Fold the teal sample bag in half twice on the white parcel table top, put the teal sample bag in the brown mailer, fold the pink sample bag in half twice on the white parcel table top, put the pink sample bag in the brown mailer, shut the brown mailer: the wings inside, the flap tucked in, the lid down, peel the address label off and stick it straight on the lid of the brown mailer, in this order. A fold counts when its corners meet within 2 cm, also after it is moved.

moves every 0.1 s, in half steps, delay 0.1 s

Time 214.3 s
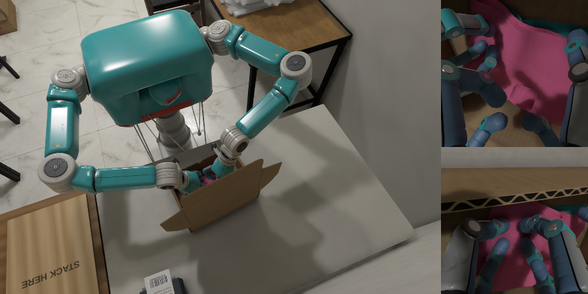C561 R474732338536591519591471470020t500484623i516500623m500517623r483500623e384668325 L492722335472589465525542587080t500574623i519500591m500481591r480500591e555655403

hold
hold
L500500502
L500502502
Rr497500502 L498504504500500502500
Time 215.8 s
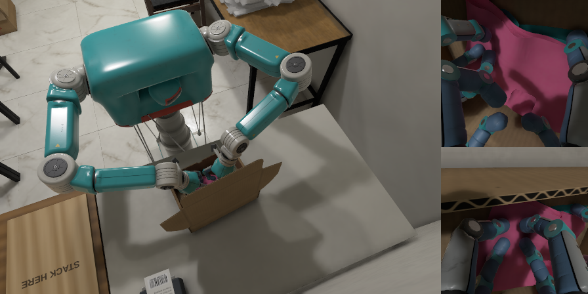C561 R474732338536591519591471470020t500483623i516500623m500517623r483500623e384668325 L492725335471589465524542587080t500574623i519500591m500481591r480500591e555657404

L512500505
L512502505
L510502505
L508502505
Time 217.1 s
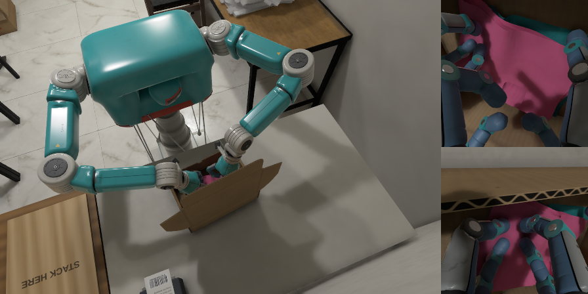C561 R474732338536591520591471470020t500484623i516500623m500517623r483500623e384668325 L496721337475592469526537589080t500574623i519500591m500481591r480500591e555653404

L509480519532496478500
L508490521532498478500
L509496517526498482500
L505498512517498487500
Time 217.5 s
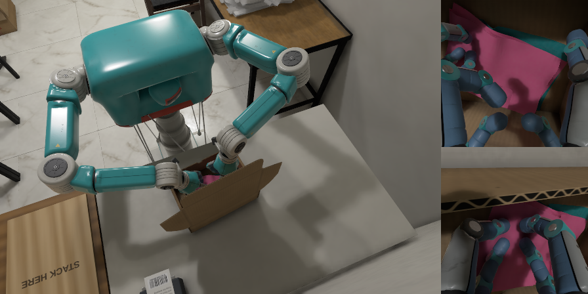C561 R474732338536591520591471470020t500484623i516500623m500517623r483500623e384668325 L498718342490599491527511596080t500574623i519500591m500481591r480500591e549648399

L504498506508500495500
Rt500495502r497500502
Rt500495501
hold
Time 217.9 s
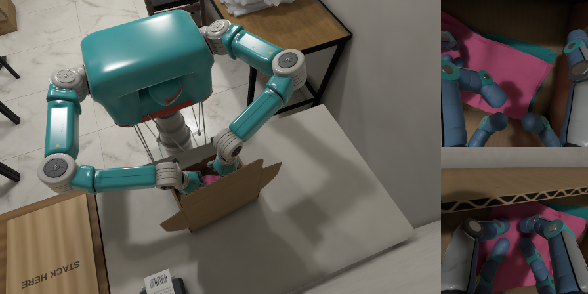C561 R474732338536591520591471470020t500483623i516500623m500517623r483500623e384668325 L499718343494600497527505596080t500574623i519500591m500481591r480500591e548648398

L498498500
L494498496494500504500
L491498487485500509500
Rt500496502 L485498481477502516500e519508516
Rr496500501 L480500474470502522500e523508520
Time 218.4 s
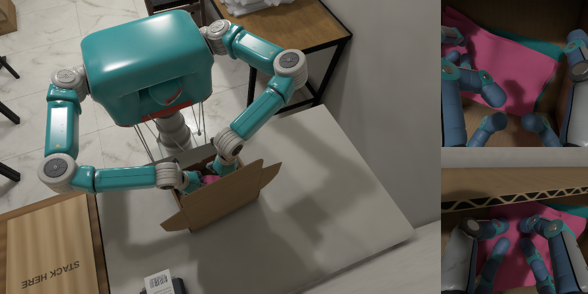C561 R474732338536591519591471470020t500483623i516500623m500517623r484500623e384668325 L497718340487598487527516595080t500574623i519500591m500481591r480500591e550649400

L482506476468504524500e524520520
L483512483470504522500
Rr496500501 L485514489472504520500
L489514491479504516500
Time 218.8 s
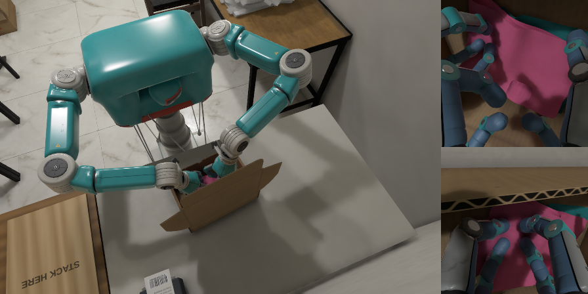C561 R474732338536591519591471470020t500483623i516500623m500517623r483500623e384668325 L493720335473591468525539589080t500574623i519500591m500481591r480500591e554653403

Rt500496502 L494514496487502509500
L498512498
Rr496500502 L498508500
L500506500
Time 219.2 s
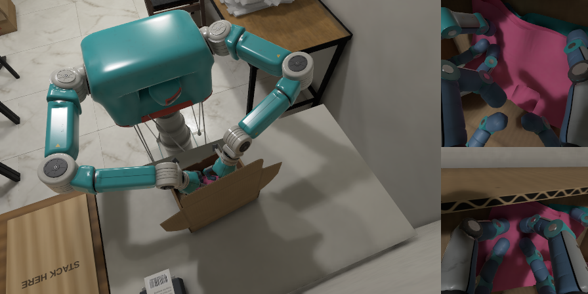C561 R474732338536591520591471470020t500484623i516500623m500517623r483500623e384668325 L492723334468586461524547585080t500574623i519500591m500481591r480500591e557657405

hold
Rt500496502
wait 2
L500500502
L500498502
L498500502
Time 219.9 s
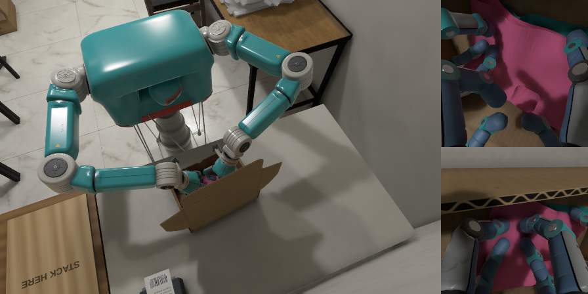C561 R474732338536591519591471470020t500484623i516500623m500517623r483500623e384668325 L492724334468587462524547585080t500574623i519500591m500481591r480500591e557658405

L498502502
L500502502
L502502504
L506502504
L510502505
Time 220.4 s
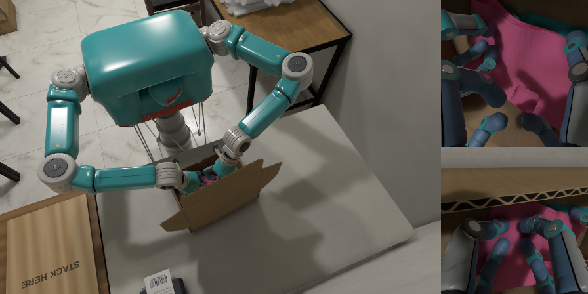C561 R474732338536591519591471470020t500484623i516500623m500517623r483500623e384668325 L492724335468587461524547585079t500573624i519500591m500481591r480500591e557658405

L514502505
L516502505
L514502505
L510502503
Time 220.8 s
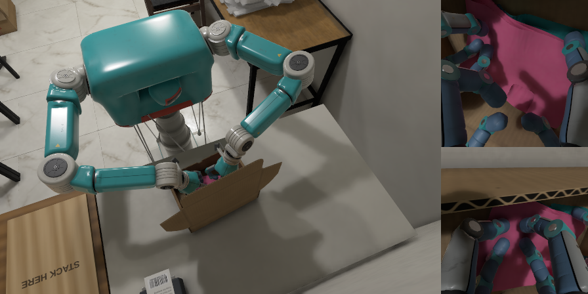C561 R474732338536591519591471470020t500484623i516500623m500517623r483500623e384668325 L494724335468586461524547585078t500571624i519500591m500481591r480500591e558658407

hold
Lt500502499
Rt500495502
hold
Rr497500501
L506502502
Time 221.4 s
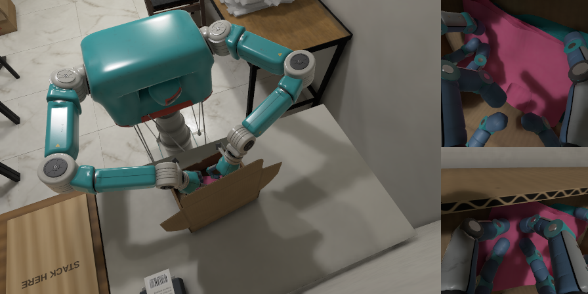C561 R474732338536591519591471470020t500484623i516500623m500517623r483500623e384668325 L495724336468586462524547585077t500571624i519500591m500481591r480500591e559658407

L508500503
L506492502
L504484502502500496500
L502476504511498491500
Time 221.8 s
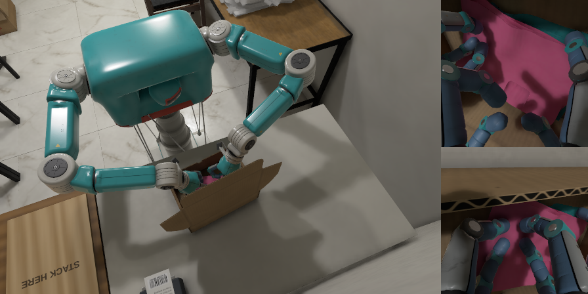C561 R474732338536591520591471470020t500484623i516500623m500517623r483500623e384668325 L496723336468587462524546585078t500572624i519500591m500481591r480500591e559657408

L501476510519496485500
L503480514526496482500
Rr497500502 L505482516528496478500
L507486519530498478500t500501500
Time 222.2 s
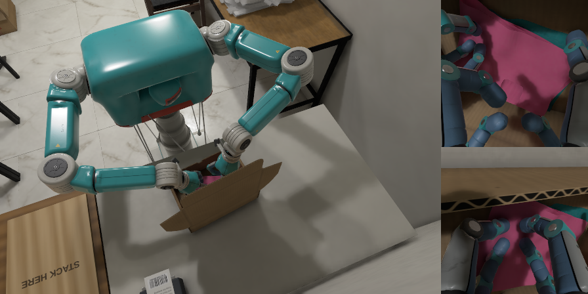C561 R474732338536591520591471470020t500484623i516500623m500517623r483500623e384668325 L497719339479595475526530592079t500573623i519500591m500481591r480500591e555652405

L507494519530498480500
L507498517523498484500
L505498512517500489500e477488482
Rr496500501 L502498506508500495500
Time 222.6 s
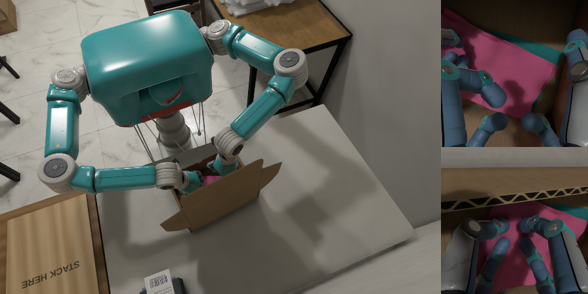C561 R474732338536591520591471470020t500484623i516500623m500517623r484500623e384668325 L498718343492600495527507596080t500574623i519500591m500481591r480500591e549648399

hold
hold
hold
R498500502t500486501i508500500m500508500r487500501
R500496502t500482501i510500500m500510500r484500501
